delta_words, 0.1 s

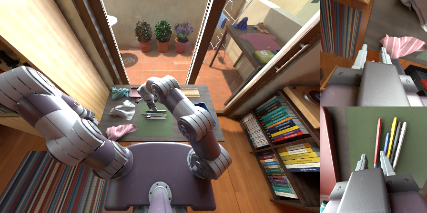R -45 715 446, 24 97 6, 27 -1 -96, 36. L -430 637 274, -1 100 0, 99 1 15, 36. Base. Head 0 57. Camera 767, 0 84 54, 100 0 0

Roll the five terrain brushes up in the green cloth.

R right 6 up 3 away 5 tipnear 1 ccw 8 L right 17 down 1 away 13 cw 5 B500500500 E499500
